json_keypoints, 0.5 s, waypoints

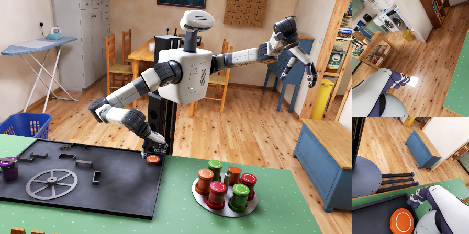R 242 -437 48, 0 0 -100, 25 97 0, 67, tips 15 6 124, 24 88 126, 6 88 125, -10 40 66, -21 39 60. L 629 -19 415, 0 0 -100, -100 0 0, 96, tips 15 12 123, 21 -106 124, 4 -106 125, -13 -107 122, -28 -104 102. Base. Camera 920 -1146 684, -57 71 -42, 75 65 9
{"right": {"points": [242.3, -437.5, 167.9, 231.7, -479.4, 47.8, 253.2, -394.8, 48.1], "thumb": [15.1, 5.6, 124.5], "index": [23.6, 88.1, 125.6], "middle": [6.5, 87.8, 125.3], "ring": [-9.7, 39.9, 65.9], "little": [-21.4, 38.7, 59.6]}, "left": {"points": [629.2, -18.9, 534.6, 571.2, -19.0, 414.6, 687.2, -18.8, 414.6], "thumb": [15.1, 12.0, 123.1], "index": [21.1, -105.7, 124.2], "middle": [4.0, -106.2, 125.3], "ring": [-12.5, -106.9, 121.5], "little": [-28.1, -104.4, 102.2]}, "base": [0.0, 0.0, 0.000]}

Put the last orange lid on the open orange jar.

{"right": {"points": [241.6, -437.6, 142.7, 234.9, -465.4, 22.7, 249.1, -409.3, 22.8], "thumb": [15.5, 25.2, 123.1], "index": [22.8, 77.4, 125.5], "middle": [6.4, 75.9, 124.1], "ring": [-9.7, 40.4, 63.4], "little": [-20.9, 39.3, 57.6]}, "left": {"points": [629.3, -18.9, 534.5, 571.3, -19.0, 414.5, 687.3, -18.9, 414.5]}, "base": [0.1, 0.0, 0.000]}
